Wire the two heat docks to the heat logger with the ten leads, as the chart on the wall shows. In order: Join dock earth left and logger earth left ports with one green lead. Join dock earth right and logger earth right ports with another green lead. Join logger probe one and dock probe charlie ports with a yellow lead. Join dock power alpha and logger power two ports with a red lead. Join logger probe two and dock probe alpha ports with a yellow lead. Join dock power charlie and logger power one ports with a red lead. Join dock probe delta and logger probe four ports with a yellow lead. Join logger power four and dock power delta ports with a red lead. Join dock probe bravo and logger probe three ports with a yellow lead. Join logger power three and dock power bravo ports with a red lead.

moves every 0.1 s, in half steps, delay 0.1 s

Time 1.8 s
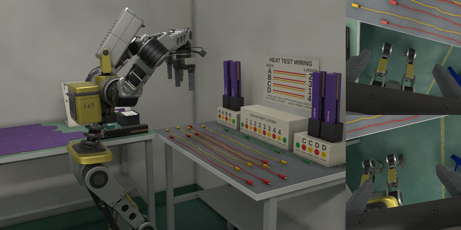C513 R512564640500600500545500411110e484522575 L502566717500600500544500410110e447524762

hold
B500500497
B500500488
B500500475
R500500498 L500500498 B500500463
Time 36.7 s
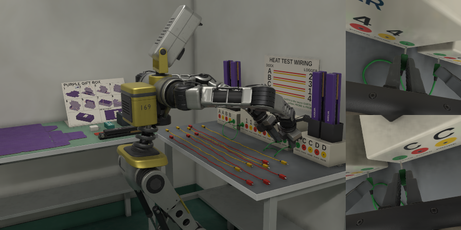C513 R635637656532580551540538416011e579564574 L625637677560580492540462416011e537572722

R513500507 L512500505
R517498510 L517500508
R521498510 L523500510
R525498512 L525500512
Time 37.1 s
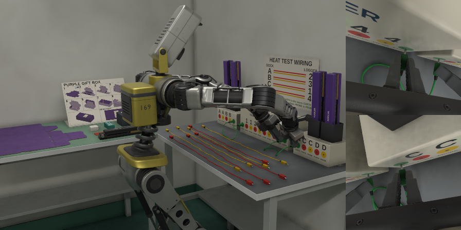C513 R637637657531581551540537416011e580565576 L627637678559581492540463416011e538573721

R525498512 L525500512
R525498512 L525500512
hold
L517500508
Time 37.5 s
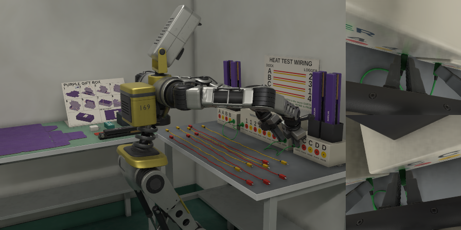C513 R639637658530581550540537416011e581566579 L630637679557581492540463416011e538575718

hold
R515498507 L515500507
R506498503 L508500503
R498498500 L498500498
R496498498 L496500498
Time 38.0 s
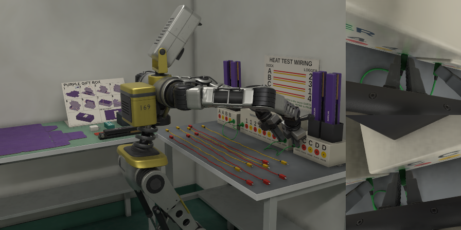C513 R639637658530581550540537416011e581566578 L630637679558581492540463416011e538574719

hold
hold
R498498500500500500510 L500498500502500500510
R500498500
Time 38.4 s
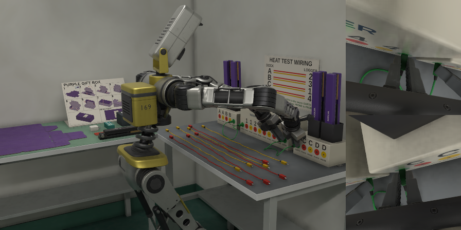C513 R639637658531580551540538416011e581566577 L629637679559580492540462416011e538574720

hold
hold
hold
R491480487498504500500e493480487 L481480514500494500500
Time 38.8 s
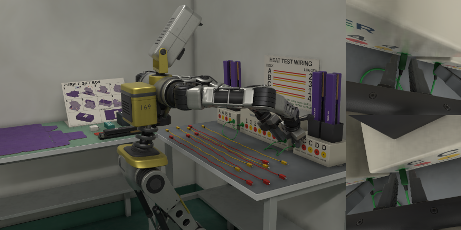C513 R639637658532580551540538416021e581566577 L629637678559580493540463416021e538574719

R482462476496510500500e486466475 L459462530502488502500
R478458474496520498500e484460474 L441458553504480502500
R480468476494528499500e488468483 L433468570506472505500
R484478480492534499500 L434478584506466505500
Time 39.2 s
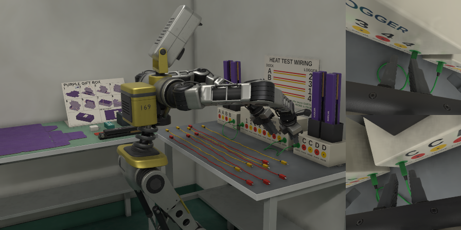C513 R636629654537581545531535412021e578560573 L620630687559581501549465420021e536565729

R485486485490536499500 L438484589507464507500
R487492489490536497500 L437492591507464507500
R487496491492538499500 L440496589507464507500
R487498491492538501500 L440498589505464509500
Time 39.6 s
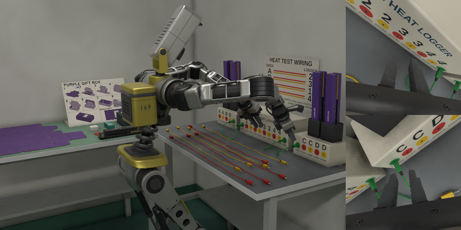C513 R632627650548583528507528404021e578556573 L606627706553583520570471435021e530557742

R487500489492536501500 L440500589505464509500e472478538
R485502489492536501500 L440504589505462509500
R485504489492536501500 L440504587505462509500
R485504487490536501500 L438504587503464510500
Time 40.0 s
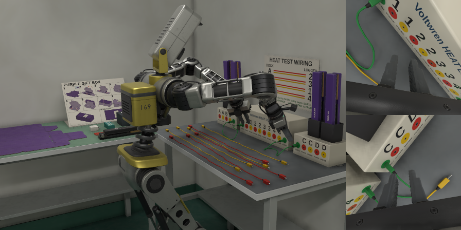C513 R629626648553584509479523405021e580554578 L593627725540584536587477456021e524553750

R485506487492536503500 L436504588503464510500
R485508487492536503500 L436506588503464508500
R485508487491536505500 L438508587503464508500
R483508486491536505500 L436510586501464510500
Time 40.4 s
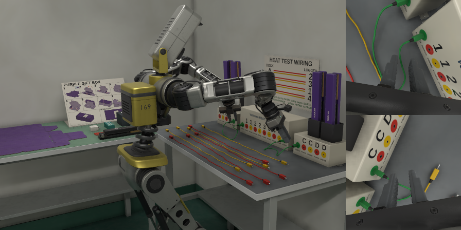C513 R626628645551585489454516413021e582553586 L579628744523585546597484481021e516552759

R483510484493536505500e507498533 L434512588499464510500e459498534
R484514482493536505500 L434514588501464510500
R483516484493536505500 L436514586501466508500
R481518484493536507500 L436516586499466508500
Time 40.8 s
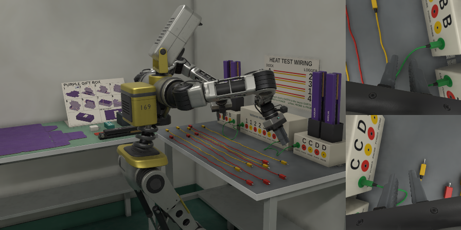C513 R623630641541586471431509428021e584553592 L564631763504586550599491507021e507552767

R483518484493534507500 L436520586497464508500
R485522485495532506500 L438522581497466508500e457530528
R485522487497530506500 L445522571499470508500e460532524
R487520489497524506500 L454520558499478506500e472520516
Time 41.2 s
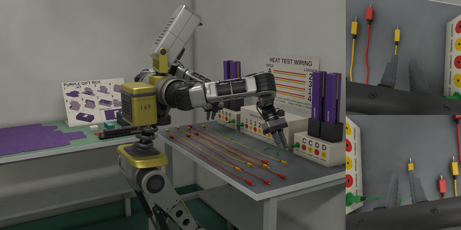C513 R619635638528587459415503448021e585556598 L550635782486587547594497533021e497556774

R493516491498518504500 L468514543500484504500
R496510496498510502500 L482508522500490502500
hold
L500500500
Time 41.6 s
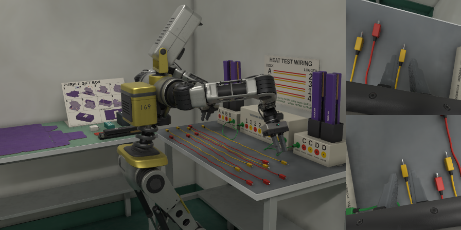C513 R617638637521586454409500458021e586559600 L545638789479587545590500543021e492559776

hold
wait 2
R503510494 L497510506
R505522488 L495522512500498500500
R505530486 L495530514
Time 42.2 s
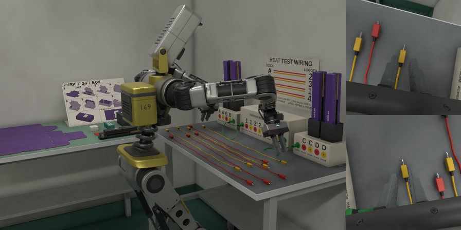C513 R618639636521587455409500458021e586559600 L544639790479587545590500543021e492560776

R505532488 L497532512500498500500
R505530490 L497532508
R503528494 L498528504
R500522498 L498522500
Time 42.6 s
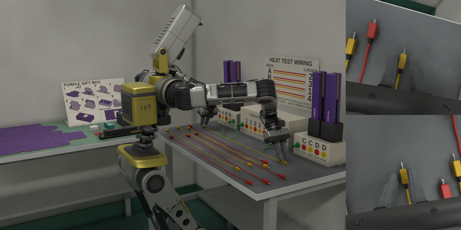C513 R619646634521586454409500458021e586563599 L543646792478587545590500544021e493563776

R500516500 L500514500
R500508500
L500502500
R500500500502500500479 L500500500498500500479
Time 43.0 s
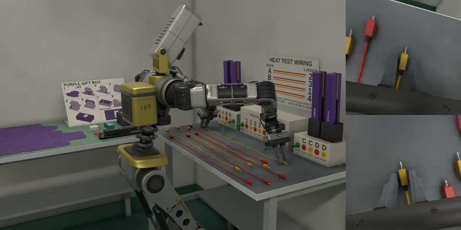C513 R619649633521586454409500458021e586565600 L543649792478586545590500544021e494565776

hold
R500500500500500500500
hold
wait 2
R504476502500490500500 L511476489500508500500
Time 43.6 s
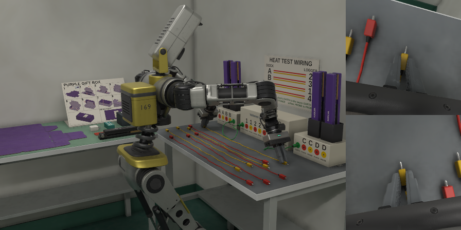C513 R619649633521587455409500458011e586565600 L543649792478587544590500544011e493565776

R510452503500480500500 L522454476500518500500
R514446503500474500500 L533446465502528500500
R516454503500468500500 L538454457502534500500
R518462504500464500500 L542460456500536500500
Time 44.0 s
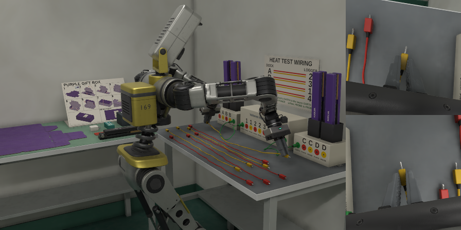C513 R621640634528587459417500444011e586560596 L549640787485587548596500529011e494561776

R518466504500464500500 L540466456500536500500
R518472504500464500500e492476479 L540472454500536500500
R518476504500464500500 L540476454500536500500
R518478502500466500500 L540478454498536500500
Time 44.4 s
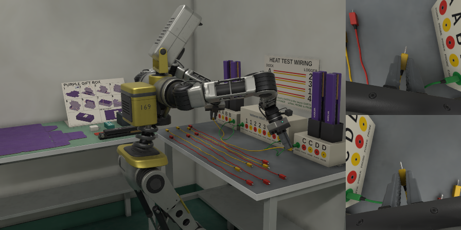C513 R625633635538587468436500423011e584555591 L558633777499586550600500502011e496557774

R516480501500466500500 L541480452498536500500e519482486
R514484501500464500500 L539484451500536500500
R514486503500464500500 L537486451500536500500
R514488501500464500500e489510463 L537488451500536500500
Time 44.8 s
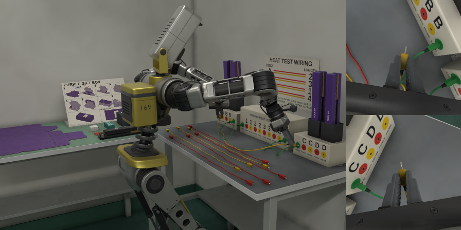C513 R628629635545587479459500409011e582553585 L566629766512587548597500475011e500553771

R514490501500464500500e489516463 L539490449500536500500
R512492499500464500500 L537492449500536500500
R510494501500464500500 L537494449498536500500
R510498501500464500500 L535498449498536500500
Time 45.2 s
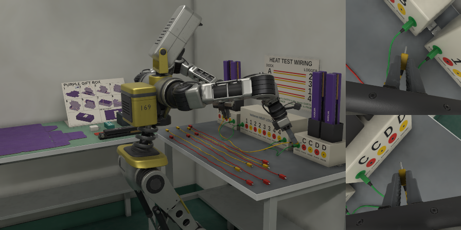C513 R631626636549587493485500401011e579555577 L574626755525587543586501449011e504552768

R512502499500466500500 L535502449500534500500
R512504499500466500500 L535504449500536500500
R510508499500464500500 L535508449500536500500
R510514501500464500500 L535514451500536500500
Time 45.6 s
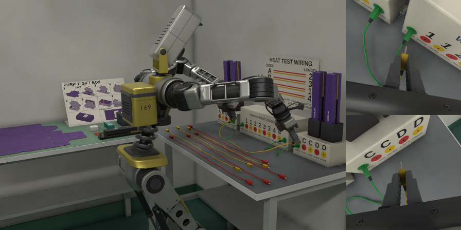C513 R634627636550587506512500401011e577556572 L582627744535587535569501428011e509552766

R514520501500464500500 L534520455500536500500
R520530506500466500500 L537530467500532500500
R525538510500472500500 L540538480498528498500
R531538515500482500500 L540538498498518498500
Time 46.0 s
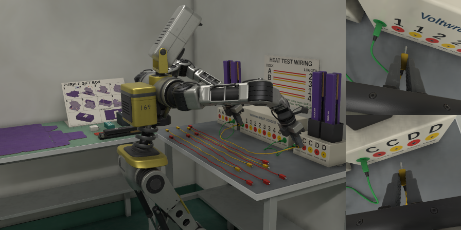C513 R637632637546587518537500407011e576559569 L590632735543587525549501413011e513555762

R533530515500492500500 L535532509500508500500
R521516510 L519518510
L506504503
L500498500
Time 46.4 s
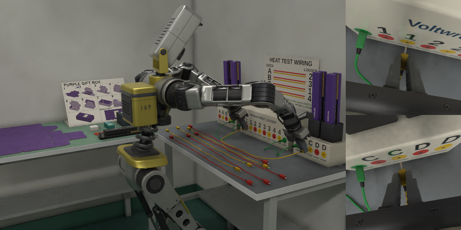C513 R643638639545587521543500410011e579561574 L596638736544587522543500410011e517560760

hold
hold
R500500500
R502500502500498500500 L502500502500502500500
R506500505e503494508 L506500505
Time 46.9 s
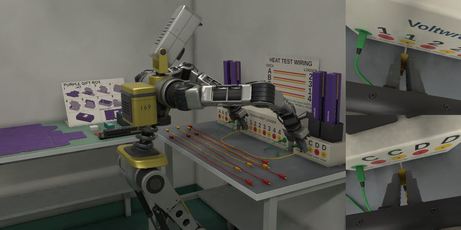C513 R643638639545587521543500410011e579561574 L596638736545587522543500410011e517560760

R510500505 L510502505
R512500505 L512500503
R515500507 L516500505
R519500510 L521500510
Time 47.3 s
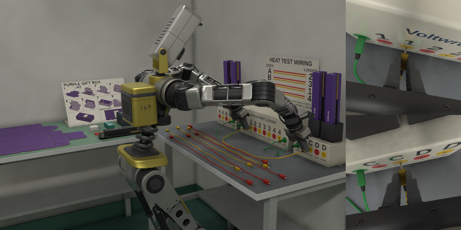C513 R645638640545587521543500410011e580561576 L598638737544587521543500410011e517561760

R525500512 L527502515
R527500513 L525502512
R527500513 L527502515
L525502512
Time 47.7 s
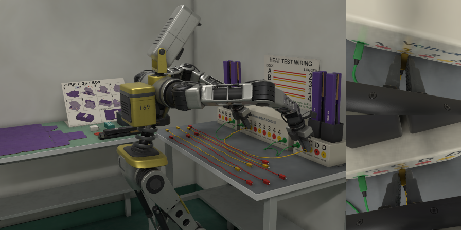C513 R647638642543588521543500410011e581561580 L601638738543588521543501410011e519562758

hold
hold
R506500503 L508502505
R498500498 L498502500
R496500498 L496502500
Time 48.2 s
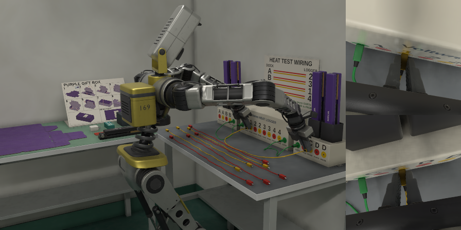C513 R647638641544587521543500410011e581561578 L601638738544587521543500410011e518561759

R496500498 Le498490500
hold
hold
R498500498500500502510 L498500500500500500510
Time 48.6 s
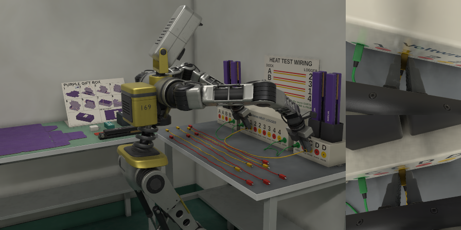C513 R647638641545587522543500410011e581561578 L601638738545587521542500409011e518560759

R500500500 L500500500
hold
hold
hold
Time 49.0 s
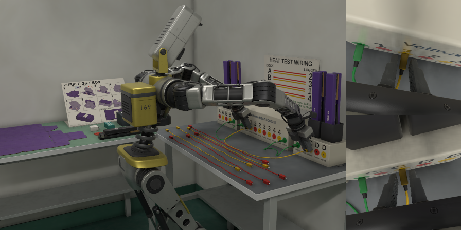C513 R647638641544587522543500410021e581561578 L601638738545587521542500409021e518560758

R484478495500506500503 L482478502500494500503
R469456491500512500500 L461456506500488500500
R459452490500522500500 L446452519500478500500
R458466494500532500500 L441464533500468500500
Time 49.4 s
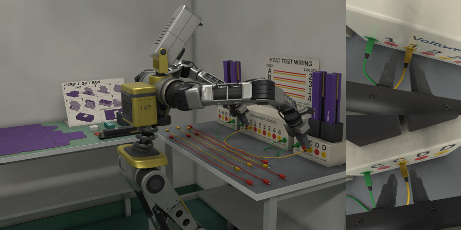C513 R643631640546587519538500407024e579559575 L595632739544587524548500412024e516557761

R462478498500536500500 L442478541500464500500
R466484499500536500500e503482512 L444486543500464502500
R468490501500534500500 L446492545500466502500
R468496501500534500500 L448496545500466500500
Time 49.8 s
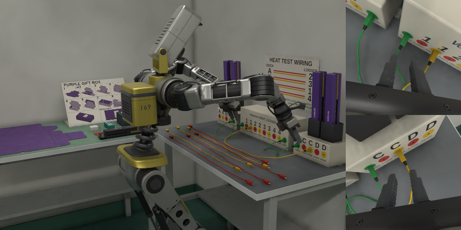C513 R634627640550587505509500400024e578554575 L581627749535587535572500430024e506552767

R466500501500536500500 L448498545500464500500
R466500501500536500500 L448498545500464500500
R466502501500536500500 L446502543500464502500
R466504501500536500500 L446504543502464502500
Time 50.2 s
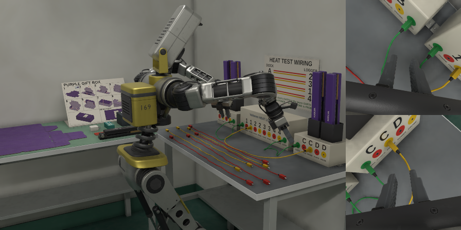C513 R627626640550587493485500401024e580554578 L571626758526587543586499449024e501552770

R466506501500536500500 L446504543502466500500
R466506501500536502500 L444504545500466500500
R464506499500534502500 L444506543500464500500
R464508499500534500500 L444508543500464500500e469500513
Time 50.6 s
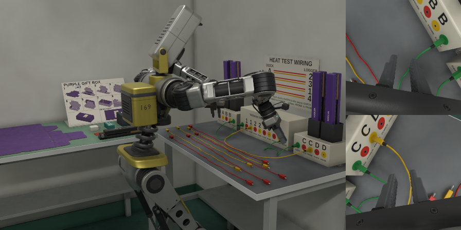C513 R620627640545587480459500409024e582553584 L559627768513587548596500474024e494553774

R464510499500536500500 L442510543500466500500
R462510500500536500500 L442510543500466500500
R462512500500536500500 L442514541500464502500
R462514498500536500500 L444516541500464502500
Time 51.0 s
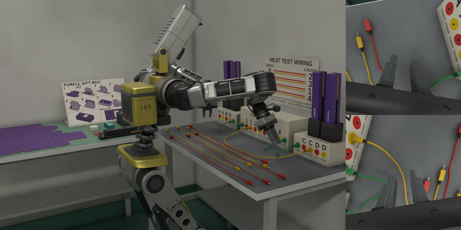C513 R611630640539587469436500423024e584554590 L546630777500587550600500500024e486554777

R464518499500534500500e506506527 L444518543500464500500e460528514
R464520499500534500500 L442518543500466500500
R464520499500534500500 L444520539500468500500
R468522499500530500500 L451520534502470500500
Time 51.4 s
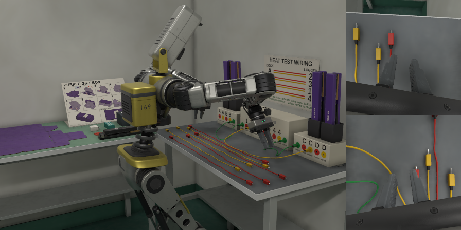C513 R603633639529587460418501442024e585556595 L533634786487587548596500527024e478558780

R474520498500524500500 L459520528502476500500
R480516498500518502500 L470518521500482500500
R490510499500510502500 L485510513
R498504500
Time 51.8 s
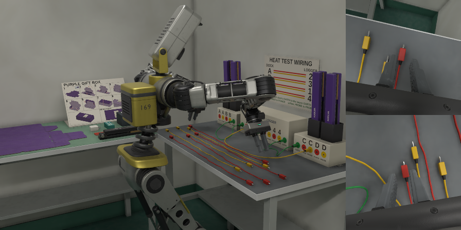C513 R598637639521587455410500457024e586559598 L525638792479587545591500542024e473561781

L500500500
hold
R500502500 L500502500
R503510494 L497510506500498500500
R505520488 L495520510
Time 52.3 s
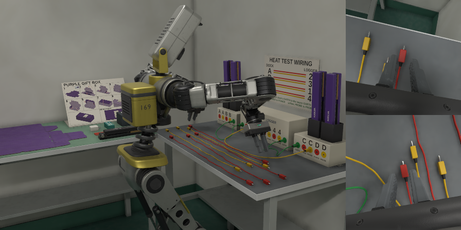C513 R598638639521587455410500457024e586560598 L525638792479587545591500542024e472561781

R505530488 L495530512500498500500
R505534490 L495532512e498524502
R505530492 L497530508
R502526496 L498528504
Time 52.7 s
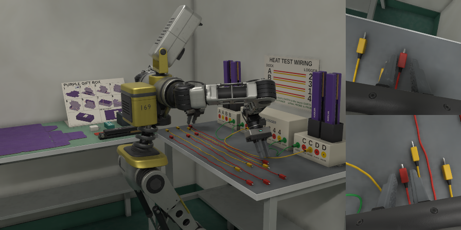C513 R599644636521587455410500457024e586563597 L524644794478587545590500544024e472564781

R500522498 L500522502500498500500
R500516500 L500516502
R500508500500500498500 L500508500
hold
